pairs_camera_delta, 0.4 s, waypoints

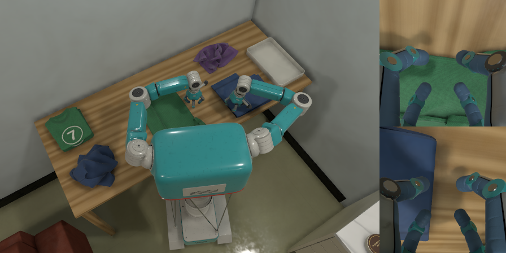R 247 -121 1729, -13 44 89, -99 -14 -8, 44, tips 0 -28 123, 28 0 123, 0 29 123, -29 0 123. L 24 -141 1744, 2 46 89, 100 6 -5, 43, tips 0 28 123, 29 0 123, 0 -29 123, -28 0 123. Base. Camera 2351, 0 -47 -88

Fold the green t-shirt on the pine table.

R: position x=-121 y=+67 z=-21 rotation rx=+0.6 ry=-6.9 rz=-26.1 grip=-1 thumb thumb_x=+0 thumb_y=+0 thumb_z=+0 index index_x=+0 index_y=+0 index_z=+0 middle middle_x=+0 middle_y=-1 middle_z=+0 ring ring_x=+0 ring_y=+0 ring_z=+0 | L: position x=-96 y=-71 z=+54 rotation rx=+1.6 ry=-11.6 rz=-24.1 grip=+1 thumb thumb_x=+0 thumb_y=+0 thumb_z=+0 index index_x=+0 index_y=+0 index_z=+0 middle middle_x=+0 middle_y=+0 middle_z=+0 ring ring_x=-1 ring_y=+0 ring_z=+0 | base forward=+0 left=+0 turn_left=+0.0
